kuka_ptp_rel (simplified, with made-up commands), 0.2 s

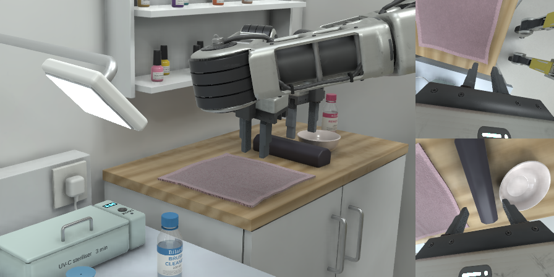R joints 84 55 -99 106 -97 78 -115, 422 -246 895, 0 0 -100, -22 -97 0, 76. L joints 75 41 -82 119 -102 82 -21, 381 92 939, 7 -18 -98, -99 12 -9, 30. Torso joints 435. Base. Camera -122 1128 1274, 49 -83 -27, -86 -51 2

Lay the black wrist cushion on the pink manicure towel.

R: PTP_REL {A1 -2.01, A2 -1.85, A3 -0.43, A4 -4.41, A5 -0.88, A6 -2.14, A7 -1.91}
L: PTP_REL {A1 0.00, A2 0.03, A3 0.00, A4 0.08, A5 -0.02, A6 0.00, A7 0.05}
